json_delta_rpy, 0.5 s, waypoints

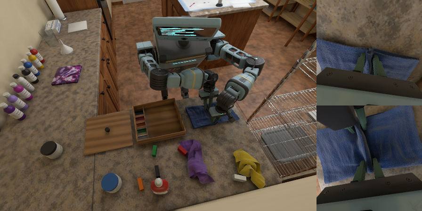R 462 88 930, 37 0 -93, -1 -100 0, 22. L 568 96 928, 0 0 -100, -1 -100 0, 24. Base. Camera 963 -300 1763, -57 7 -82, 19 98 -5

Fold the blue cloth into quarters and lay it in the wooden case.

{"right": {"position": {"x": 1.0, "y": 0.4, "z": -3.2}, "rotation": {"roll": 0.0, "pitch": -0.1, "yaw": 0.0}, "grip": 0.13}, "left": {"position": {"x": 0.5, "y": 0.3, "z": -3.7}, "rotation": {"roll": 0.1, "pitch": 0.1, "yaw": 0.0}, "grip": 0.14}, "base": {"forward": 0.1, "left": 0.1, "turn_left": 0.0}}
